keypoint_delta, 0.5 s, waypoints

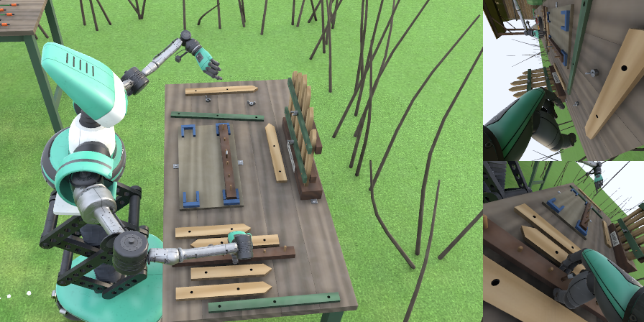R 8 1386 945, 0 100 1, -11 -1 99, 31, tips 15 23 124, 23 70 125, 6 70 125, -10 40 63, -21 39 57. L -74 1298 1885, 79 60 9, -11 0 99, 35, tips 15 -12 124, 16 -81 125, 6 -44 75, -10 -40 66, -21 -39 60. Base. Camera 1405, 2 70 71, 100 -2 0

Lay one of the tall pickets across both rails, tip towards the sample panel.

R495431507498500514503500485t501514497i499493499m500493498r500500495l500500496 L500500500501500496500500505t500500500i500500500m500500500r499500500l501500500 B500500500
